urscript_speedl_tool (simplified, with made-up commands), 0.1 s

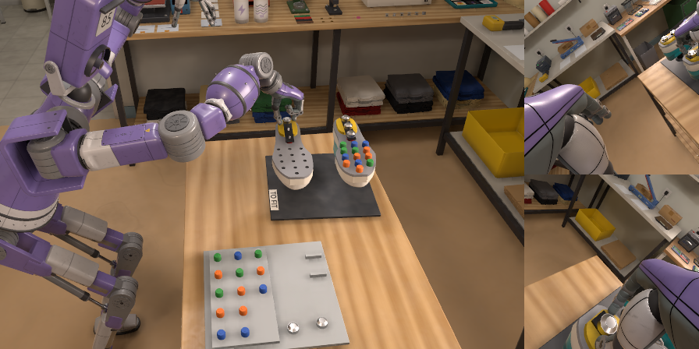R 64 745 1253, 0 100 0, 90 0 44, 17, tips 15 24 124, 15 70 126, 6 43 74, -10 40 66. L -223 553 1521, 0 100 0, -100 0 -10, 96, tips 15 12 123, 21 -106 124, 4 -106 125, -13 -107 122. Base. Camera 911, -1 60 80, 100 1 0

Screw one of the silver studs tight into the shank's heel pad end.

right: speedl(in_tool([0.000, 0.000, 0.000, 0.00, 0.00, 0.61]), a=5)
right: rq_move(216)
right: set_thumb([-0.003, 0.015, -0.006])
right: set_index([0.001, -0.033, 0.008])
right: set_middle([0.000, 0.000, 0.000])
right: set_ring([0.000, 0.000, 0.000])
left: speedl(in_tool([0.000, 0.000, 0.000, 0.00, 0.00, 0.00]), a=5)
left: rq_move(0)
left: set_thumb([0.000, 0.000, 0.000])
left: set_index([0.000, 0.000, 0.000])
left: set_middle([0.000, 0.000, 0.000])
left: set_ring([0.000, 0.000, 0.000])
set_base([0.000, 0.000, 0.00])
